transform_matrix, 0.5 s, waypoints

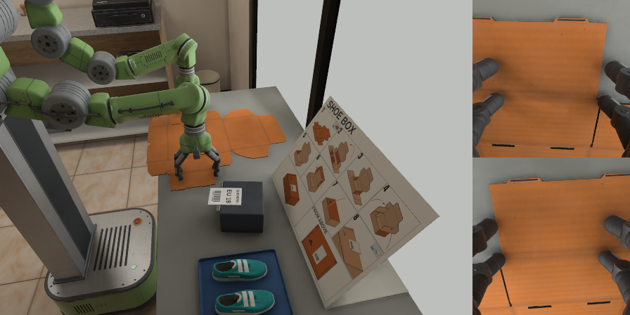R 477 -202 17, -4 -2 -100, -100 1 4, 94, tips 18 -55 146, 18 55 147, -18 55 147, -18 -55 146. L 476 208 17, -5 2 -100, 100 0 -5, 94, tips 18 55 146, 18 -55 147, -18 -55 147, -18 55 146. Base. Camera 483 -938 658, 12 77 -63, 98 -18 -2
right matrix: -0.007 -0.999 -0.044 0.477 -1.000 0.008 -0.020 -0.202 0.020 0.044 -0.999 0.017; gripper: 0.094; thumb: 0.018 -0.055 0.146; index: 0.018 0.055 0.147; middle: -0.018 0.055 0.147; ring: -0.018 -0.055 0.146
left matrix: 0.001 0.999 -0.046 0.476 1.000 0.000 0.018 0.208 0.018 -0.046 -0.999 0.017; gripper: 0.094; thumb: 0.018 0.055 0.146; index: 0.018 -0.055 0.147; middle: -0.018 -0.055 0.147; ring: -0.018 0.055 0.146
base: 0.000 0.000 0.000

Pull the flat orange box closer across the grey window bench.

right matrix: -0.003 -0.998 -0.064 0.498 -1.000 0.005 -0.024 -0.206 0.024 0.064 -0.998 0.031; ring: -0.018 -0.048 0.147
left matrix: 0.003 0.998 -0.062 0.497 1.000 -0.001 0.021 0.211 0.021 -0.062 -0.998 0.032; ring: -0.018 0.049 0.147
